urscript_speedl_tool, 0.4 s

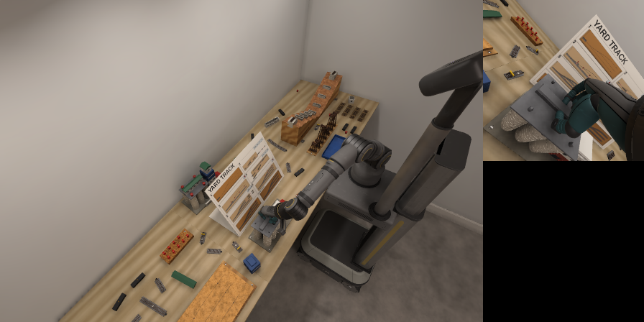R 35 962 483, -3 100 0, -80 -3 60, 7, tips 14 25 90, 15 51 92, 5 38 53. Base. Camera 1091, -6 76 65, 100 8 0

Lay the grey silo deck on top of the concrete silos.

speedl(in_tool([-0.001, 0.000, 0.013, 0.00, 0.00, 0.00]), a=5)
rq_move(255)
set_thumb([0.000, 0.000, 0.000])
set_index([0.000, 0.000, 0.000])
set_middle([0.000, 0.000, 0.000])
set_base([0.000, 0.000, 0.000])
